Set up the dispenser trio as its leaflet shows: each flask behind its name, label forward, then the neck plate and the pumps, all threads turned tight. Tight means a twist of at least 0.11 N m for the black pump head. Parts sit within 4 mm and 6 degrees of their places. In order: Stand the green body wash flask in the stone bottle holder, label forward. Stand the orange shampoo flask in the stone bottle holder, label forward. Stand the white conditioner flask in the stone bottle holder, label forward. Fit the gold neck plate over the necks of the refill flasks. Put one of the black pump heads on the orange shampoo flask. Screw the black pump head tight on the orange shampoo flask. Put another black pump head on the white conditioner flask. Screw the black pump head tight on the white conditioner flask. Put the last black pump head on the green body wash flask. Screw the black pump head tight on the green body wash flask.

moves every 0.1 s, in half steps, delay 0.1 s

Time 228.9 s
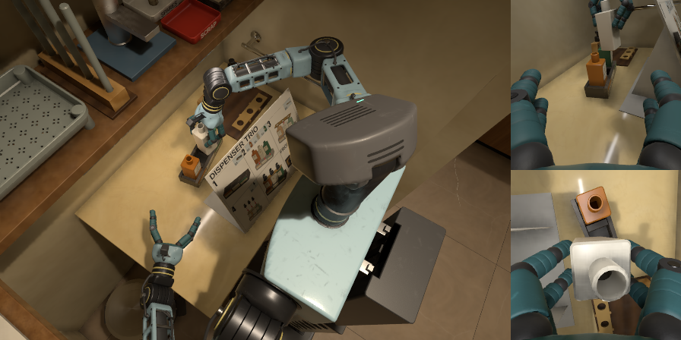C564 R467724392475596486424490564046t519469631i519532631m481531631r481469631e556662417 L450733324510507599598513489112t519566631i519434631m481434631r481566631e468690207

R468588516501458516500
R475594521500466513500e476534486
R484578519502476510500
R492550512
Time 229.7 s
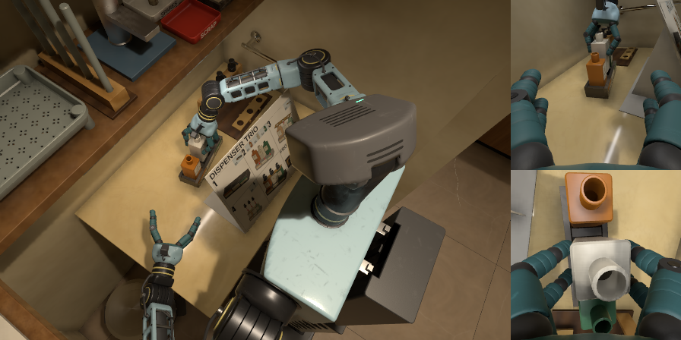C564 R461742395471594479411482542046t519469631i519532631m481531631r481469631e550670414 L450733324510507599598513489112t519566631i519434631m481434631r481566631e468690207

hold
hold
hold
R502498501
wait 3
R502504501498500499500
R504512502496498498500
R504524502
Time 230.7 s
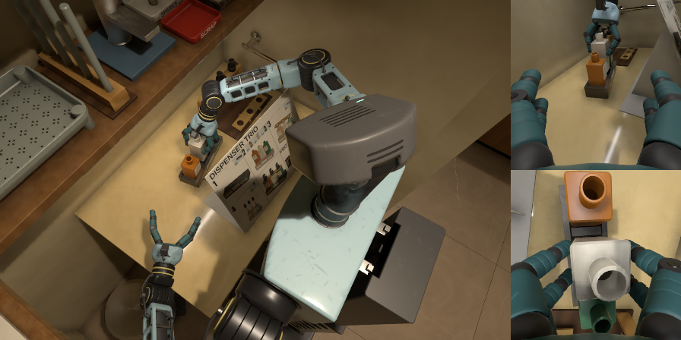C564 R461743395471594479411482542046t519469631i519532631m481531631r481469631e550670414 L450733324510507599598513489112t519566631i519434631m481434631r481566631e468690207

R502532501
R502542501
R503544499
R503534499
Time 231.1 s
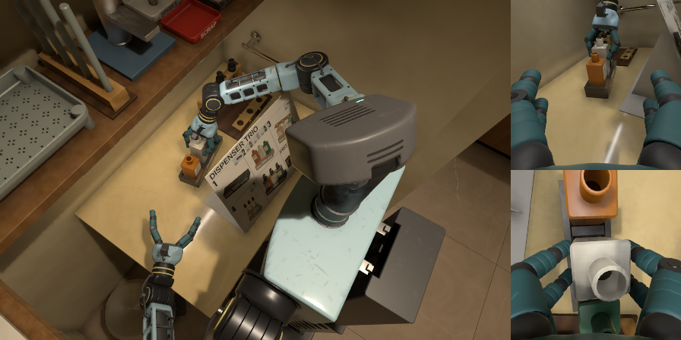C564 R461748396473593477410484541046t519469631i519532631m481531631r481469631e549672413 L450733324510507599598513489112t519566631i519434631m481434631r481566631e468690207

hold
hold
hold
hold
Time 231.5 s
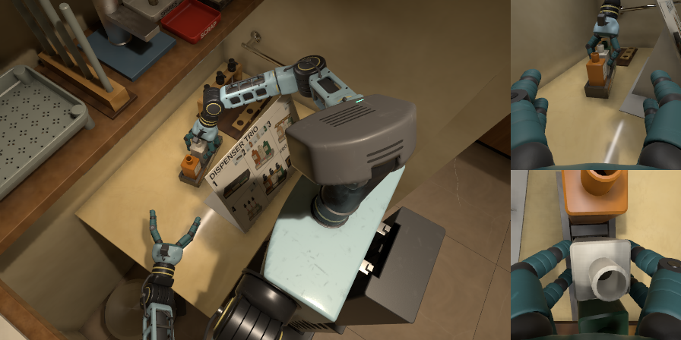C564 R461752396472593477410483541046t519469631i519532631m481531631r481469631e549674412 L450733324510507599598513489112t519566631i519434631m481434631r481566631e468690207

R501500498
R501502498t500506499i500490499m500491499r500509499
R501504498t500502500i500497500m500497500r500503500
R503506499t500499500i500501500m500501500r500499500
Rt500497500i500503500m500503500r500497500
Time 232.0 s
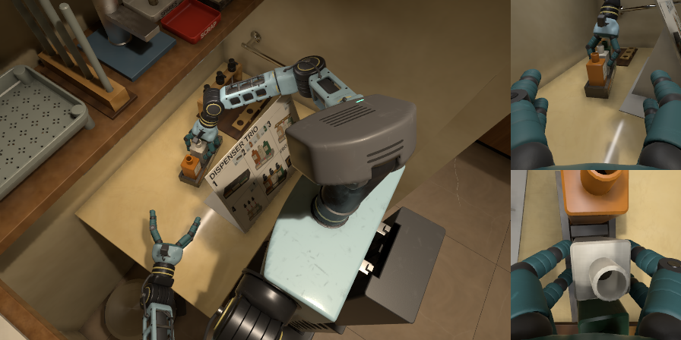C564 R461753396472593477410483541047t519469631i519532631m481532631r481468631e549675412 L450733324510507599598513489112t519566631i519434631m481434631r481566631e468690207

R503496499t500495500i500505500m500505500r500495500
R503462499t500493500i500507500m500507500r500493500
R504428502i500505500m500505500r500495500
R511408519505502498500
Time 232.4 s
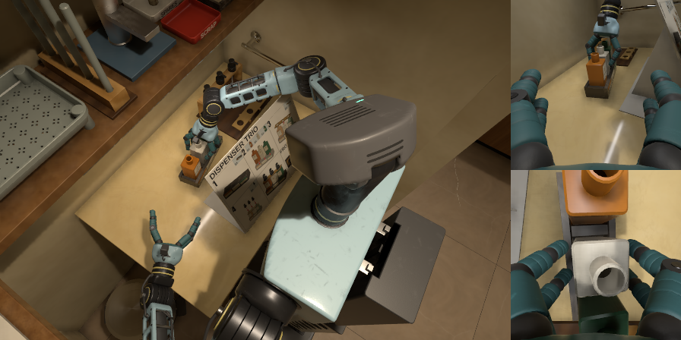C564 R461750396472593477410483541059t519463631i519538631m481537631r481463631e549674412 L450733324510507599598513489112t519566631i519434631m481434631r481566631e468690207

R524410538511506494500t500501500i500499500m500499500r500501500
R542428566524510496500t500505500i500493500m500493500r500507500e541452521
R558448589535512496500t500503500i500497500m500498500r500502500
R572470605542514500500t500504500i500494500m500494500r500505500
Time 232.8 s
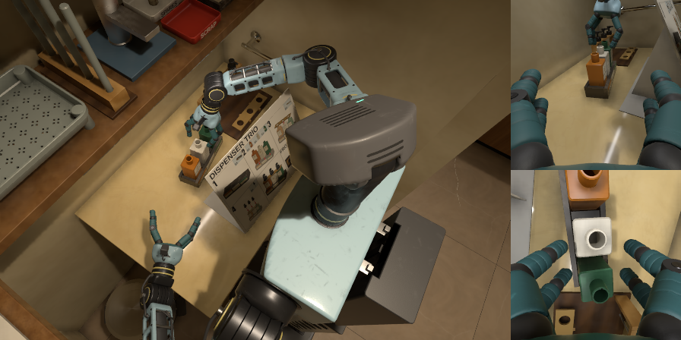C564 R465737403473595486412481543056t519464631i519536631m481535631r481465631e554668415 L450733324510507599598513489112t519566631i519434631m481434631r481566631e468690207

R579486608544514501500t500499500i500501500m500501500r500499500
R584508608539514501500
R586526604532514497500
R587542601517514488500
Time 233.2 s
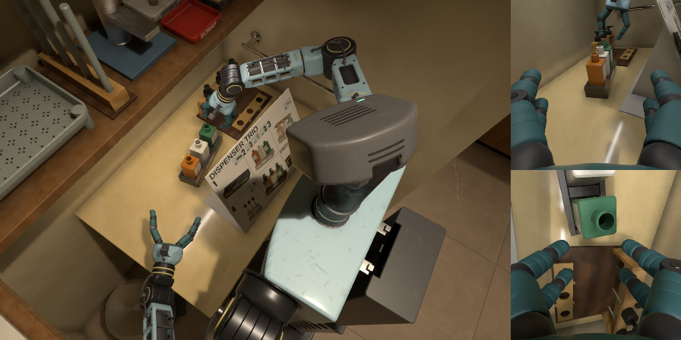C564 R478735421472596511415471544055t519464631i519535631m481535631r481465631e566663417 L450733324510507599598514489112t519566631i519434631m481434631r481566631e468690207

R589552597503512479500
R591558594489512473500
R591560589479510470500e491504500
R592562587475510468500
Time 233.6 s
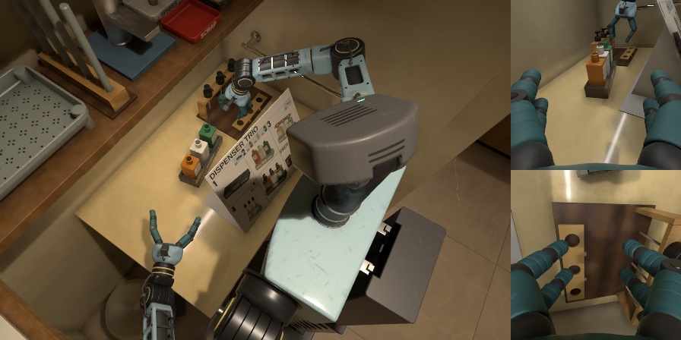C564 R492744437484598513416479549056t519464631i519536631m481536631r481464631e572663417 L450733324510507599598513489112t519566631i519434631m481434631r481566631e468690207

R585558582476508471500
R561542558483506479500
R534522531
hold
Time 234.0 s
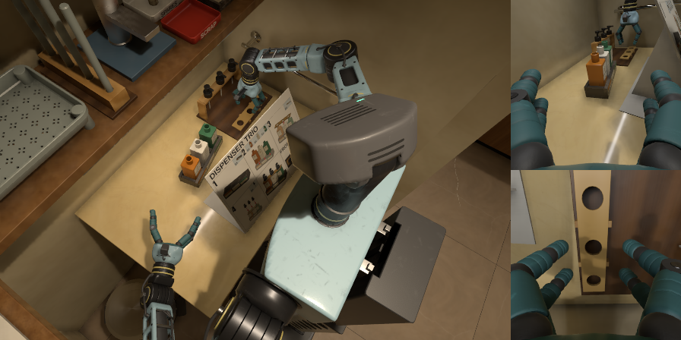C564 R505753449499600500416499554056t519464631i519536631m481536631r481464631e568665417 L450733324510507599598513489112t519566631i519434631m481434631r481566631e468690207

hold
hold
R501498498
R501514498
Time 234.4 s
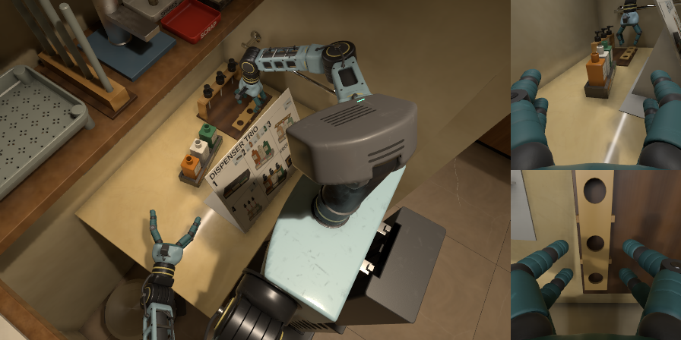C564 R506753450500600500416500555056t519464631i519536631m481536631r481464631e567666417 L450733324510507599598514489112t519566631i519434631m481434631r481566631e468690207

R503540499
R504560497
R504564497
R502552496t500511500i500489500m500489500r500511500
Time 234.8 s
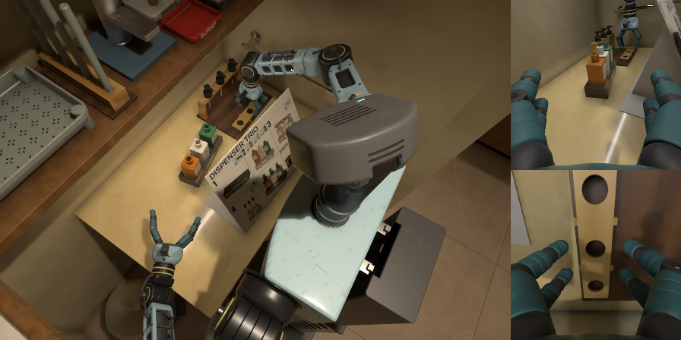C564 R506760450500600500416500555056t519464631i519536631m481536631r481464631e565668416 L450733324510507599598513489112t519566631i519434631m481434631r481566631e468690207

R501534498t500503500i500495500m500495500r500505500
R501518498t500503500
Rt500505500i500495500m500495500r500505500
Rt500505500
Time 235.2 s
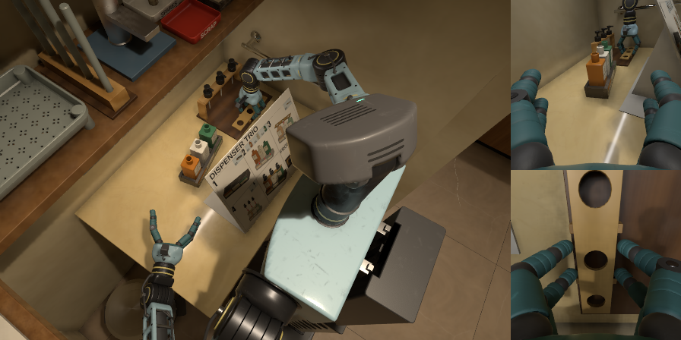C564 R506766450500600500416500555045t519469631i519531631m481530631r481470631e562671415 L450733324510507599598514489112t519566631i519434631m481434631r481566631e468690207

Rt500505500i500495500
Rt500503500i500494499m500494499r500506499
Rt500507498i500488497m500487497r500512497
R501496498t500510497i500482495m500482495r500518495
R501482494t500510497i500483495
R498464486
R488440464
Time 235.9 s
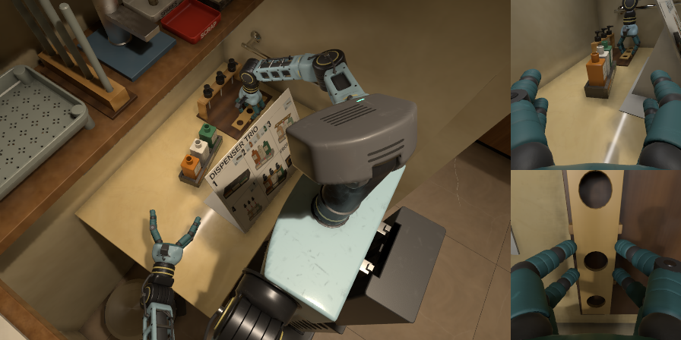C564 R506765450500600500416500555039t519473631i519528631m481527631r481473631e563671415 L450733324510507599598513489112t519566631i519434631m481434631r481566631e468690207

R478422439
R469410417500498500500
R462406407500496500500
R458406401498494499500e506466507
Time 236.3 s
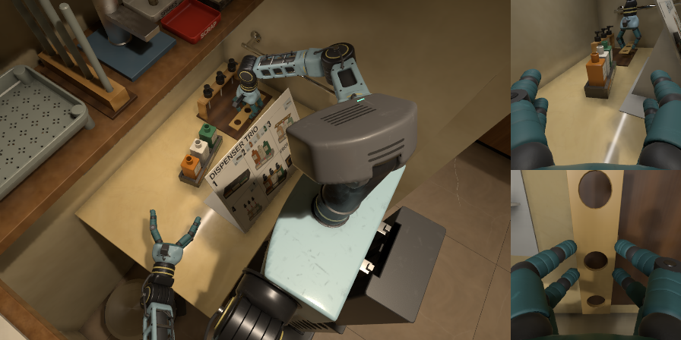C564 R503755442500600501416499555039t519473630i519527631m481527631r481472631e568666417 L450733324510507599598514489112t519566631i519434631m481434631r481566631e468690207

R455410399498494499500
R447422396498492499500
R439434394498490499500
R424442398498488499500
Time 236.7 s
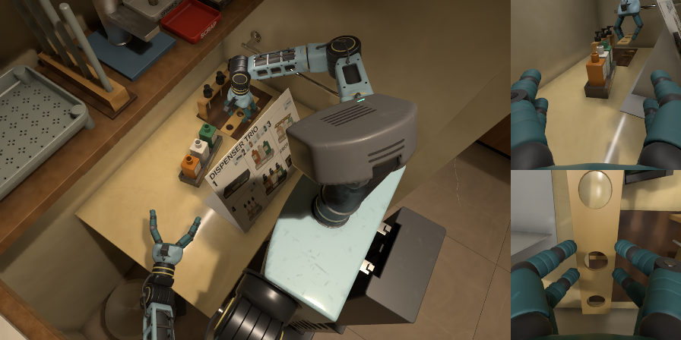C564 R496740426499600501415499552039t519473630i519527631m481527631r481472631e568661418 L450733324510507599598513489112t519566631i519434631m481434631r481566631e468690207

R412450405498486499500
R400460413500484500500
R393470417500486500500e392504480
R390486415500488500500e384506470
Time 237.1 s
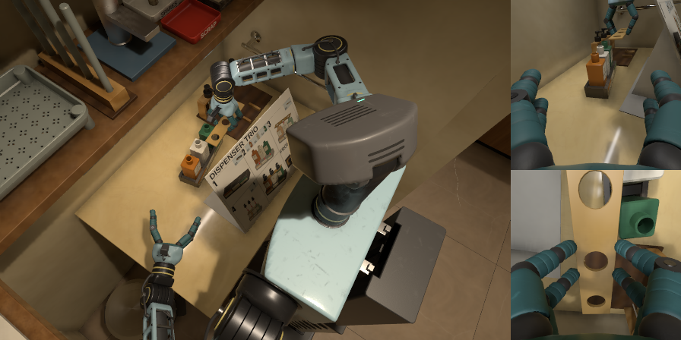C564 R482732411500600501411500545039t519473630i519527631m481527631r481472631e557662417 L450733324510507599598513489112t519566631i519434631m481434631r481566631e468690207

R394498419500492500500e385508462
R416520434499492502500e410516462
R443534456499490502500e438518468
R473532476
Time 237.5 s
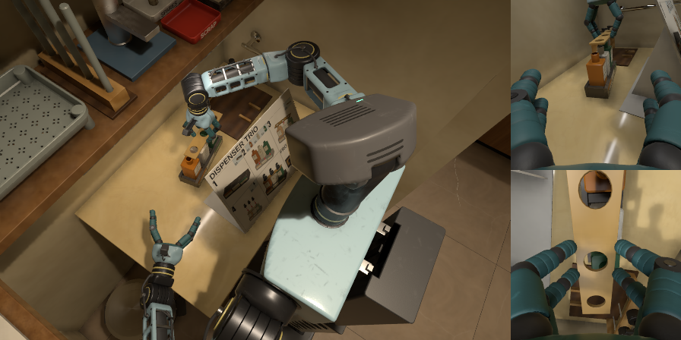C564 R465731398501600501408501540039t519473630i519527631m481527631r481472631e539663412 L450733324510507599599513489112t519566631i519434631m481434631r481566631e468690207

hold
hold
hold
hold
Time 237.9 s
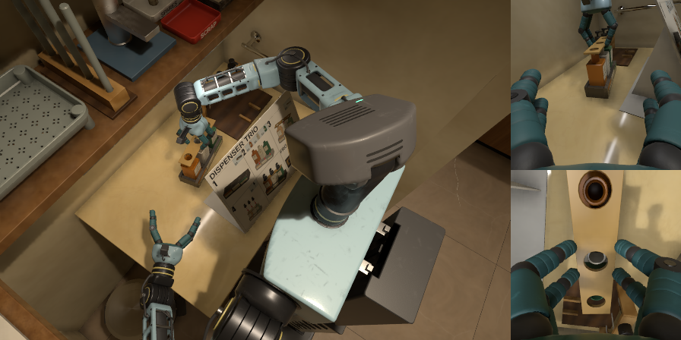C564 R461735395500600500407500537039t519473630i519527631m481527631r481472631e535665409 L450733324510507599598513489112t519566631i519434631m481434631r481566631e468690207

hold
R500502500502500501500
R500506500
R500510500
R502512501
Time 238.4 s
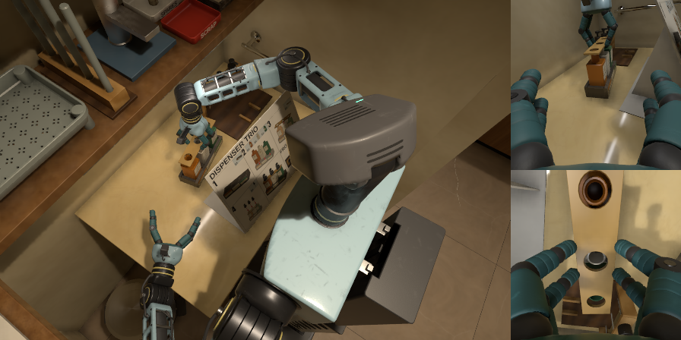C564 R461736395500600501407500537039t519473630i519527631m481527631r481472631e535665409 L450733324510507599598513489112t519566631i519434631m481434631r481566631e468690207

R502512501
R502512501
hold
hold
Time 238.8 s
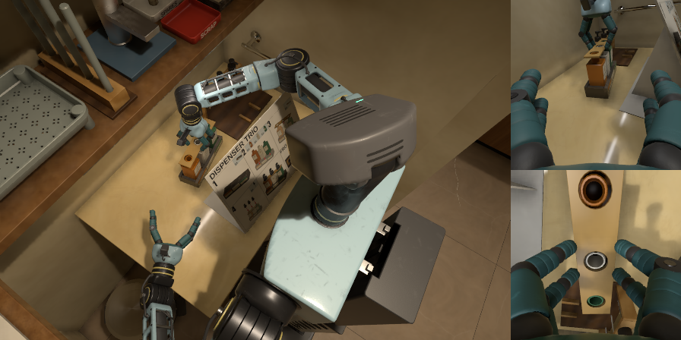C564 R460738395500600501407499537039t519473630i519527631m481527631r481472631e534666409 L450733324510507599598513489112t519566631i519434631m481434631r481566631e468690207

hold
hold
R503506499
R503516499
R503522499
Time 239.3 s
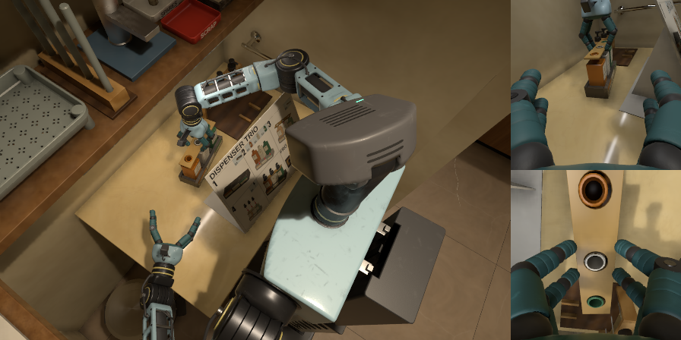C564 R460739395500600501407499537039t519473630i519527631m481527631r481472631e534666409 L450733324510507599598513489112t519566631i519434631m481434631r481566631e468690207

R503524499t500507499i500488497m500487497r500513497
Rt500502499i500496499m500496499r500504499
Rt500499500i500501500m500501500r500499500
Rt500497500i500503500m500503500r500497500
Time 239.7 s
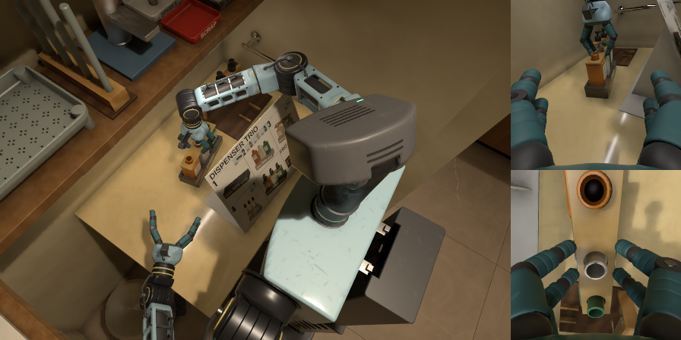C564 R461742395500600501407500537040t519472630i519528631m481528631r481472631e534668408 L450733324510507599598513489112t519566631i519434631m481434631r481566631e468690207

Rt500495500i500505500m500505500r500495500
Rt500494500i500506500m500506500r500494500
R502500501t500496500i500504500
Rm500502500r500498500
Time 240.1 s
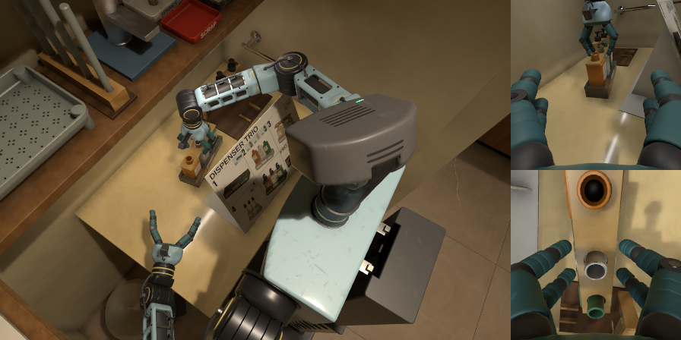C564 R461742395500600501407499537051t519466630i519533631m481533631r481467631e534668408 L450733324510507599598513489112t519566631i519434631m481434631r481566631e468690207

hold
hold
R504468502502496501500
R507442508502490501500
R517432526505478504500
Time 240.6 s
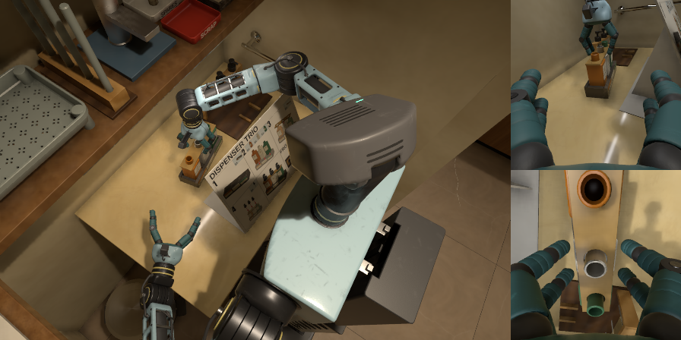C564 R461741395500600501407499536053t519465630i519534631m481534631r481466631e534668408 L450733324510507599598513489112t519566631i519434631m481434631r481566631e468690207

R530446545506466505500t500505501i500495500m500495500r500505500
R542460566510458507500
R551468579512456508500t500505500i500495500m500495500r500505500
R555472585514456509500t500505500i500495500m500495500r500505500e577474530
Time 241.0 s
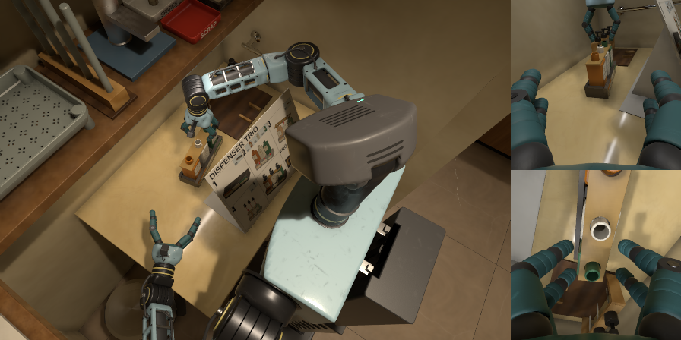C564 R465732403496600505402495518045t519470631i519531631m481531631r481469631e540664412 L450733323510507599598513489112t519566631i519434631m481434631r481566631e468690207

R553476585515456509500t500505500i500495500m500495500r500505500e575478524
R546482577516456508500t500503499m500495499r500504499e567478518
R537488566515456505500t500506499i500490498m500490498r500510498
R525492554515454505500t500502499i500497499m500496499r500504499
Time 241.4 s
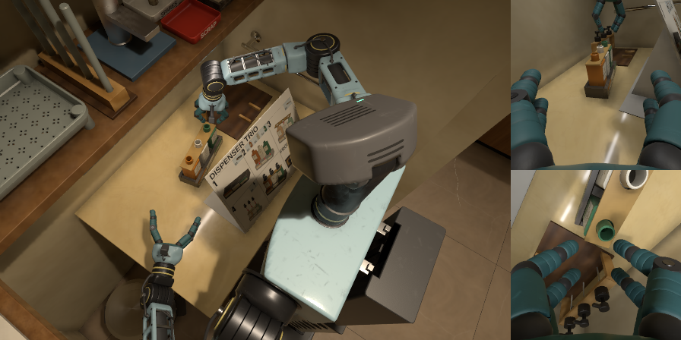C564 R473728417488599511401489492035t519475631i519526631m481525631r481474631e553660417 L450733324510507599598513489112t519566631i519434631m481434631r481566631e468690207

R518494546516454503500t500499501i500501501m500501501r500499501
R512496541517454501500t500498501i500503501m500504501
R508498539516456499500r500497501
R503498541515456496500i500501500
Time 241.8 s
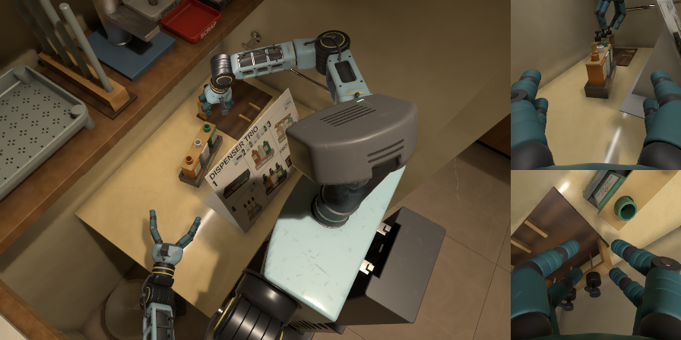C564 R475727425483597516407489466033t519475631i519524631m481524631r481476631e560658418 L450733324510507599598513489112t519566631i519434631m481434631r481566631e468690207

R499498548513454495500
R493496561511454492500
R488496572508454488500
R479494583505456485500
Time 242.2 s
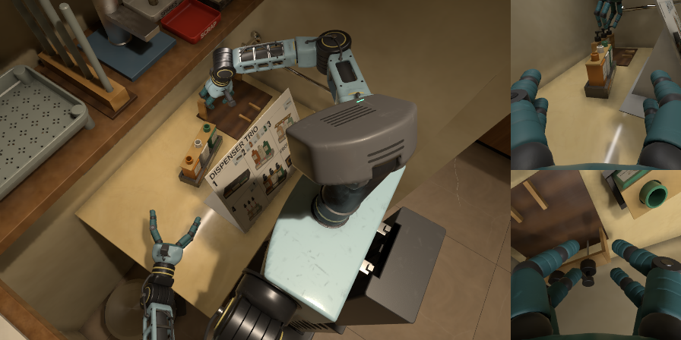C564 R475727433482597518418495442033t519475631i519525631m481525631r481475631e560658418 L450733324510507599598513489112t519566631i519434631m481434631r481566631e468690207

R469496589503456484500
R455500585504456486500
R450506574505456489500
R460506547507468494500
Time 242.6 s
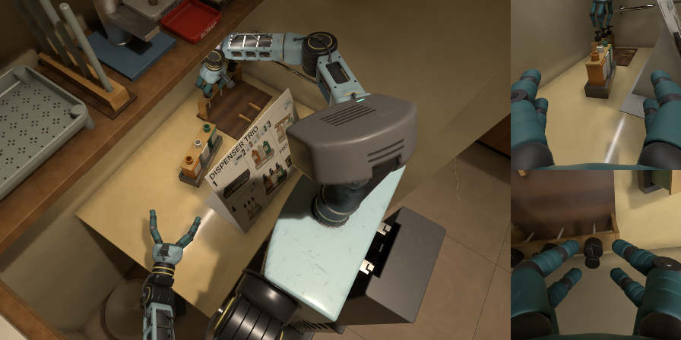C564 R469727448486598515435503424033t519475631i519525631m481525631r481475631e551659416 L450733324510507599598513489112t519566631i519434631m481434631r481566631e468690207

hold
R495500506
R502498501
hold
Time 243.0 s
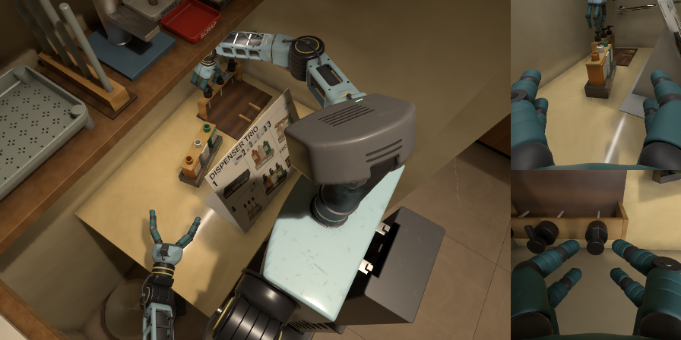C564 R465728452486598516444506417033t519475631i519525631m481525631r481475631e543660414 L450733324510507599598513489112t519566631i519434631m481434631r481566631e468690207

hold
R501520498t500503499i500496499m500497499r500504499
R503540499t500506499i500491498m500491498r500509498
R503554499t500502500i500498500m500497500r500503500
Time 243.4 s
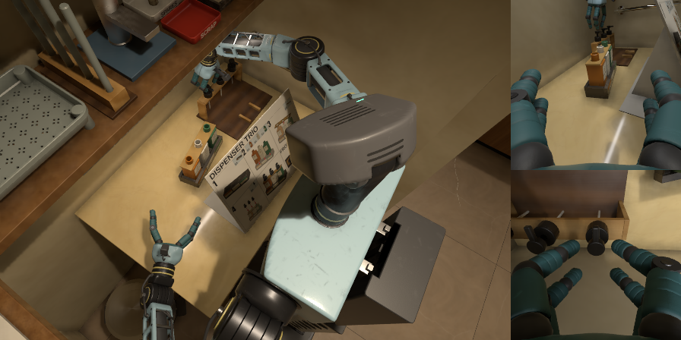C564 R465729452486598516444506417030t519477631i519523631m481524631r481477631e543660414 L450733324510507599598513489112t519566631i519434631m481434631r481566631e468690207

R502554501500500500500t500505499i500493498m500493498r500507498e476518489
R503548499t500499501i500502501m500502501r500498501
R504540502t500504501i500498501m500498501r500503501
R503528499500500500500i500498501m500498501
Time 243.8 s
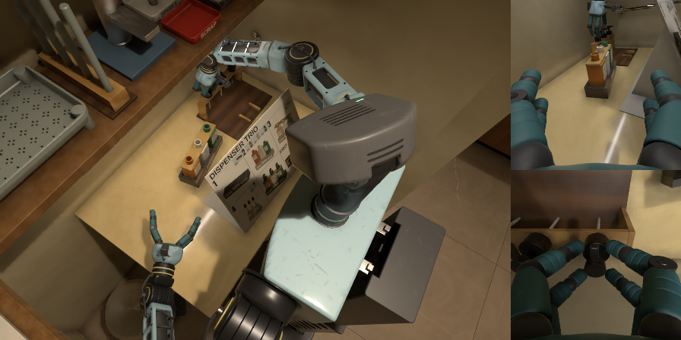C564 R465738453486598516444506417023t519480631i519519630m481519630r481481630e540663412 L450733324510507599598513489112t519566631i519434631m481434631r481566631e468690207

R503518499t500505500m500497501r500504501
R503512499t500506499i500496500m500496500r500505500
R501508498t500506500i500496501m500496501r500505500
R501506498t500503500i500496500m500495500r500503500
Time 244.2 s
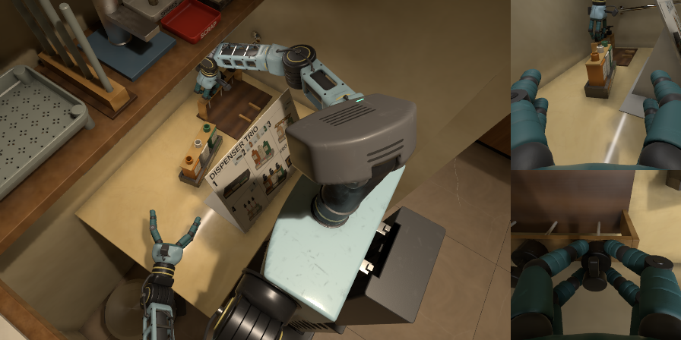C564 R466742453486598516444506417014t519486631i519516631m481516631r481485631e539665411 L450733324510507599598513489112t519566631i519434631m481434631r481566631e468690207

Rt500502499i500497499m500496499r500504499
Rt500506497i500491496m500491496r500511496
Rt500510495i500486493m500485493r500517492
Ri500486493
